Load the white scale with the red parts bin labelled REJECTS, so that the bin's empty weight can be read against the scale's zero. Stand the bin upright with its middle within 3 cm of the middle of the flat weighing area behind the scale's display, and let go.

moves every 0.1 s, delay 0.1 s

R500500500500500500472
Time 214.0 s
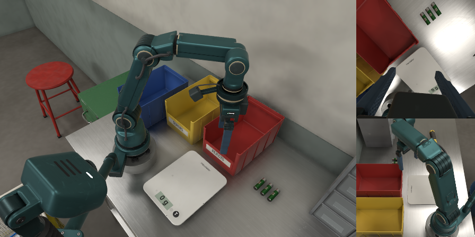C546 R529631357500600500494500400080

R506500503500497499500
R515500507500491498500
R526500511500485496500
R535500515501481495500
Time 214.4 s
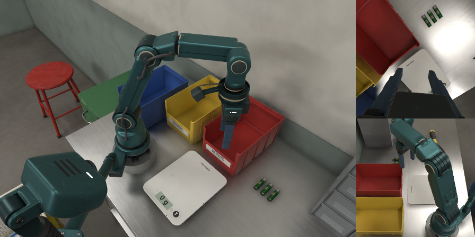C546 R533631358502600500501500400052

R540501517501479494500
R542502519501478494500
R542504519501478493500
R541506519502477493500
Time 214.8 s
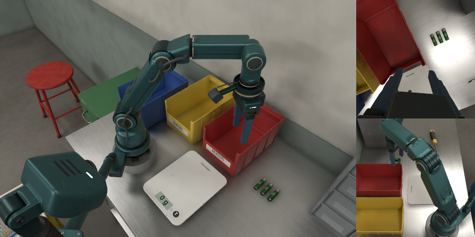C546 R545632364507600502524500403052

R538508518503477493500
R536511518503477494500
R532514516503478494500
R528517515503478494500
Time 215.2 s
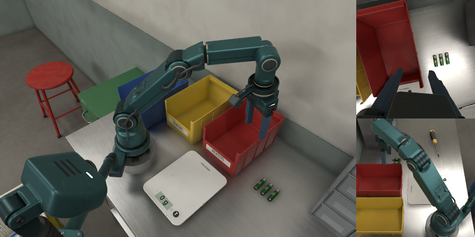C546 R557635369513599507547500412052

R521519512503479495500
R516519509503481495500
R510515506503486496500
R505509503502492498500
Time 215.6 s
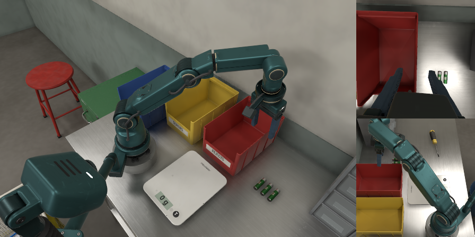C546 R563641372515598513564500424052

hold
hold
hold
R501504501
R504519504
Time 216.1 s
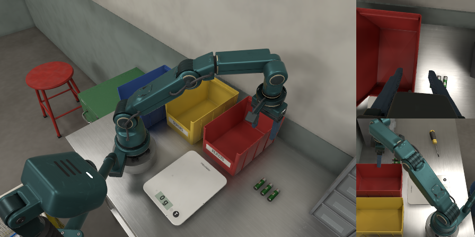C546 R563642373516598514567500426052

R507536507501500499500
R508545508
R507542507
R505529504
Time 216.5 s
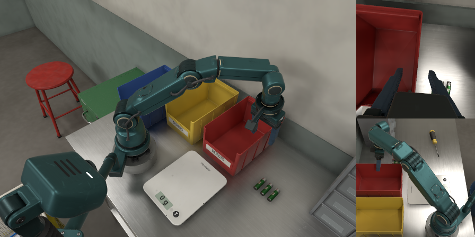C546 R565653375516597515567501426052

hold
hold
R501501500500500500460
R500500500500500500460
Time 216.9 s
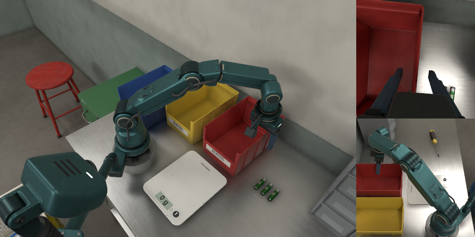C546 R566657375516597515567500426047

R500500500500500500460
R500500500500500500484
hold
hold
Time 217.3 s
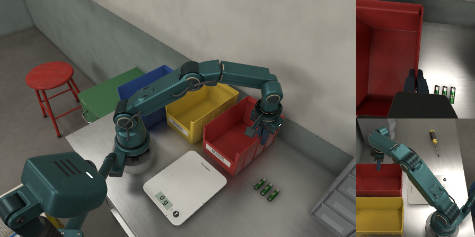C546 R566657375516597516567501426003

hold
hold
R501490499
R501480499499501499500
R500471498
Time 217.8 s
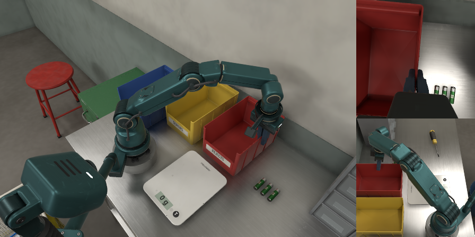C546 R566655375517598515567500426003

R498469498500502500500
R498475497
hold
hold
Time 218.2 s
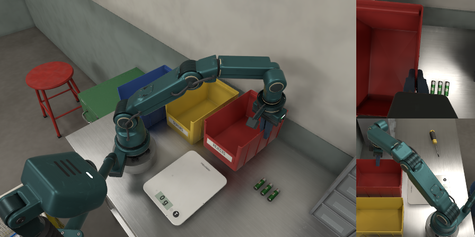C546 R566647374517598514566499424003

hold
hold
hold
R494487496501501501500
R487476489502502501500
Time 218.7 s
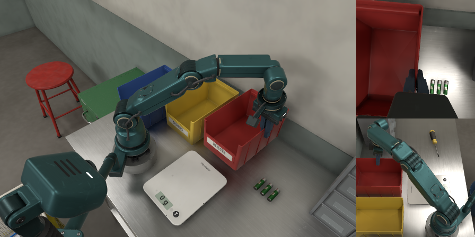C546 R566646374517598514565499424003

R476468475502507501500
R467469462501513501500
R462477454501519501500
R461487452501523502500
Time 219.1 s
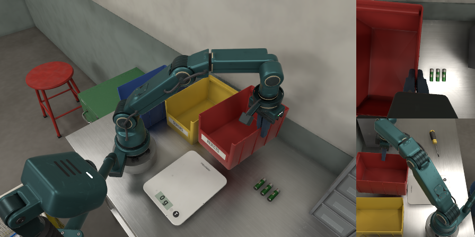C546 R557637364518597513557500418003

R462495454501525502500
R462500458500526502500
R461501463500527501500
R460502467500527501500
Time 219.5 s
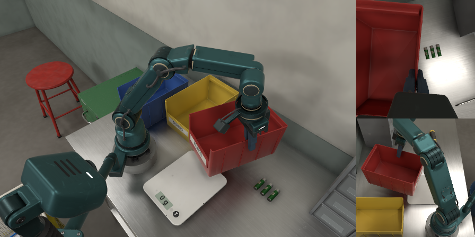C546 R546636351521598508532501405003

R460501472500527501500
R459501476501526501500
R458501480501526501500
R457502482501526501500
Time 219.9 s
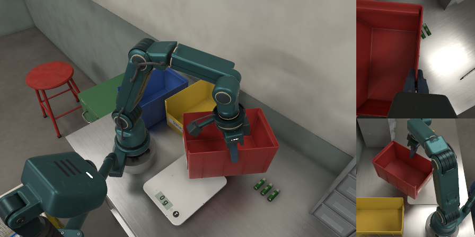C546 R533637343522598502504501400003

R457502485501526501500
R458503488501526501500
R459503490501526501500
R459504492501527501500
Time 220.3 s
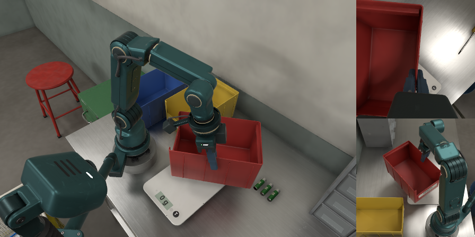C546 R520638338521598496476501403003

R460505493500527501500
R460507495501527500500
R461508496501526500500
R462510498501525500500
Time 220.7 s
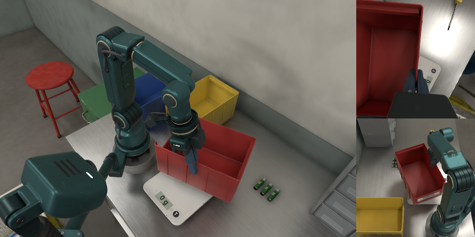C546 R507640336519598490448501414003

R466515499501522501500
R472519499500519501500
R482516500
hold
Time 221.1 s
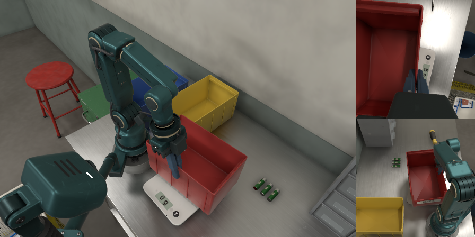C546 R498645336515598485431500428003

R497503501501502499500
hold
hold
hold
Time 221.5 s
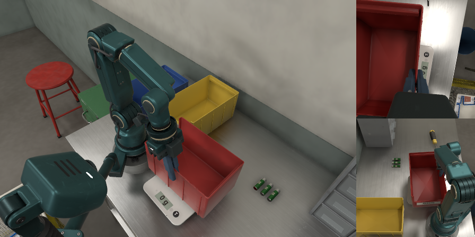C546 R497646336515598486430500429003

R499507500500501499500
R499514500500502498500
R499518500
R499515500500502499500
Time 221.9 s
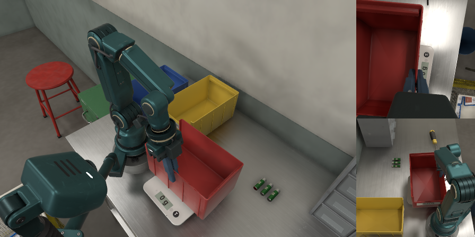C546 R497649336516597485429501430003

R500509500
hold
hold
hold
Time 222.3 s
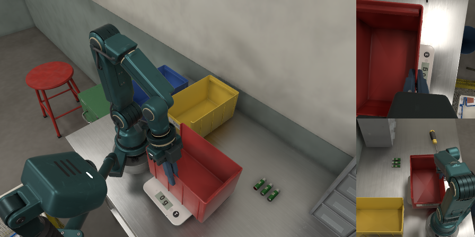C546 R497652336516597484428501431003

hold
R500500501500500500527
hold
hold
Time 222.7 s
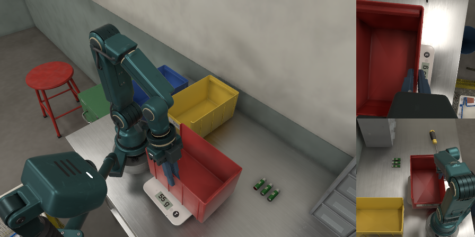C546 R497652336516597484428500431030

hold
R499494501500500500540
R497481503500500500540
R494464505500500500520
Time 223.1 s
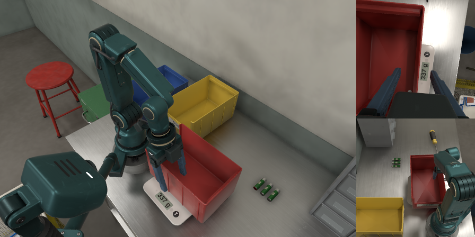C546 R497650336516597484428500431070

R492449508
R490438510
R488432511
R489441510
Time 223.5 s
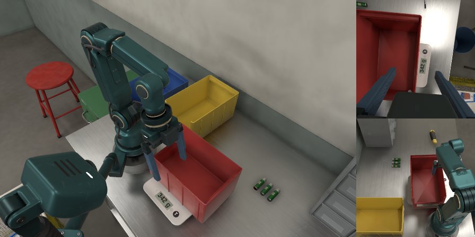C546 R494633339516597484428500431079

R492461507
hold
hold
hold
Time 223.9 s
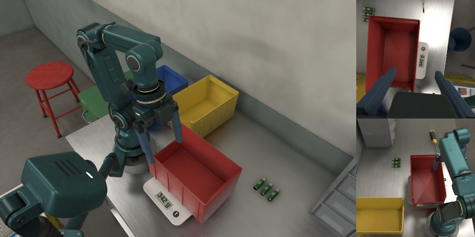C546 R492623340516597484428500431079

hold
hold
hold
hold
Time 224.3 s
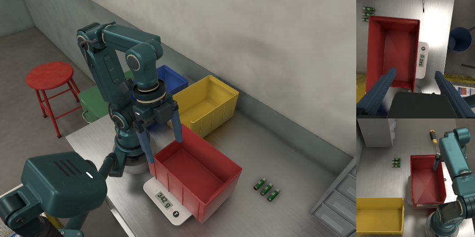C546 R492623340516597484428500431079

hold
hold
hold
hold
